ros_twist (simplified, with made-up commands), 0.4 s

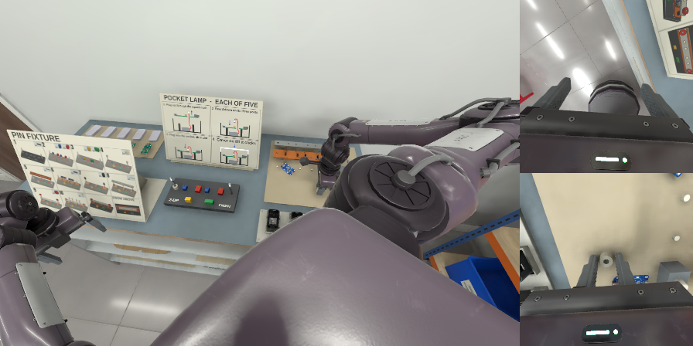R 206 -546 24, 0 0 -100, 55 -84 0, 27. L 621 128 106, 0 0 -100, 0 -100 0, 110. Base. Head -49 52. Camera 104 -61 681, 40 -47 -79, -76 -65 0

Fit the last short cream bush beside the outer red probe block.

right_twist: {linear: {x: 0.001, y: 0.001, z: 0.012}, angular: {x: 0.00, y: 0.00, z: 0.00}}
right_gripper: {position: 0.000}
left_twist: {linear: {x: 0.000, y: 0.000, z: 0.000}, angular: {x: 0.00, y: 0.00, z: 0.00}}
left_gripper: {position: 0.110}
cmd_vel: {linear: {x: 0.000, y: 0.000}, angular: {z: 0.000}}
head: {pan: 0.00, tilt: 0.00}
